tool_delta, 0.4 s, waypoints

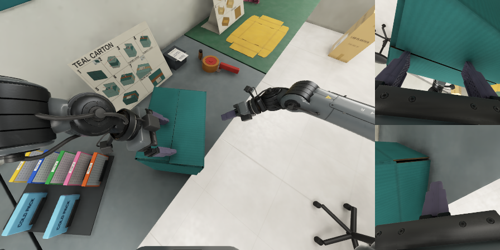R 178 531 299, -69 73 4, 71 65 27, 0. L -63 363 138, 52 84 14, -27 0 96, 94. Base. Head 0 64. Camera 614, 0 90 44, 100 0 0

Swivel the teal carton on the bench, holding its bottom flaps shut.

R497508508500500500501 L504500506500501500501 B500500500
